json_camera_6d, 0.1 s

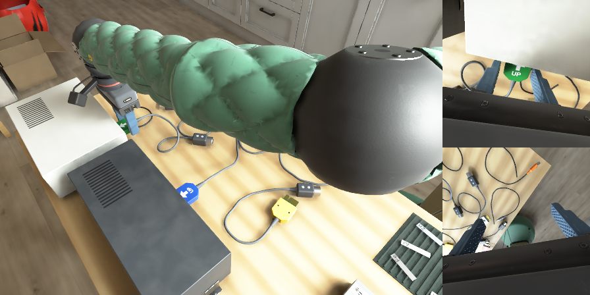R -80 -405 722, 2 65 76, 9 -76 65, 110. L -226 -60 714, 2 65 76, -66 -56 50, 51. Camera 556, -2 -65 -76
{"right": {"position": [-0.080, -0.405, 0.722], "rotation": [-0.996, -0.054, 0.072, 0.088, -0.756, 0.648], "gripper": 0.110}, "left": {"position": [-0.226, -0.060, 0.714], "rotation": [-0.752, 0.513, -0.413, -0.658, -0.564, 0.499], "gripper": 0.051}}

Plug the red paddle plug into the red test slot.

{"right": {"position": [-0.080, -0.405, 0.722], "rotation": [-0.996, -0.055, 0.072, 0.089, -0.756, 0.648], "gripper": 0.110}, "left": {"position": [-0.221, -0.068, 0.710], "rotation": [-0.753, 0.513, -0.412, -0.658, -0.564, 0.499], "gripper": 0.051}}
